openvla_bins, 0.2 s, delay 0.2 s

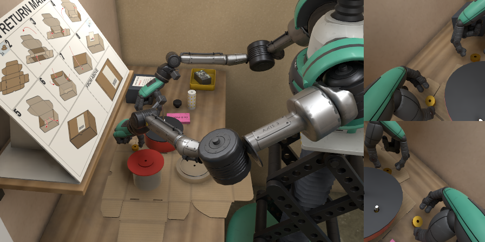R -118 -30 1322, 5 89 45, -96 17 -22, 38, tips 15 20 124, 24 74 125, 7 74 125, -10 40 66, -21 39 60. L -164 70 1188, 10 65 75, 83 36 -42, 38, tips 15 -20 124, 24 -73 125, 6 -73 125, -10 -40 66, -22 -39 60. Base. Camera 839, 0 -78 -62

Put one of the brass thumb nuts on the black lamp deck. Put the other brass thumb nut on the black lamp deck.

129 136 133 128 128 128 76 128 131 128 128 125 128 128 125 128 128 128 128 128 128 128 128 136 134 128 128 128 77 128 125 128 128 131 128 128 131 128 128 128 128 128 128 128 128 128 128
